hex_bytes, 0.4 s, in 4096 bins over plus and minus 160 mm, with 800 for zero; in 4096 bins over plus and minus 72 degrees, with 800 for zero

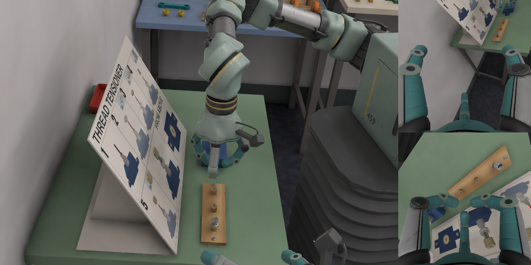R 70 652 822, 1 100 0, -94 1 -34, 25, tips 0 -21 132, 17 10 132, -17 10 132. L 94 535 423, -58 44 68, 75 -4 66, 142, tips 0 82 147, 71 -41 147, -71 -41 147. Base. Camera 742, 3 56 82, 100 -5 0

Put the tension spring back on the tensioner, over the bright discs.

AE79589457FF7FE6F3D4E8008057F4800800800800800800800800800800800800000800800800800800800800800800800800800
